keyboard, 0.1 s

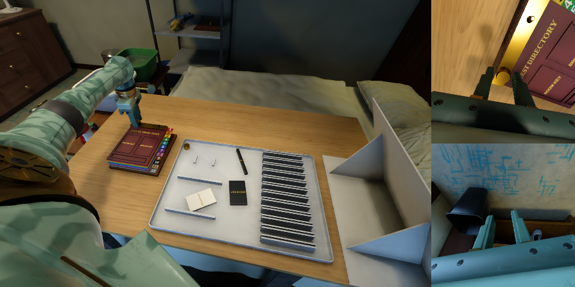R 314 905 -397, 38 91 -18, 4 18 98, 30. L -312 503 613, -1 100 0, -1 0 -100, 34. Base. Head 39 46. Camera 1361, 0 72 70, 100 0 0

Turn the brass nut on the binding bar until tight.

L> f1 q5 x34
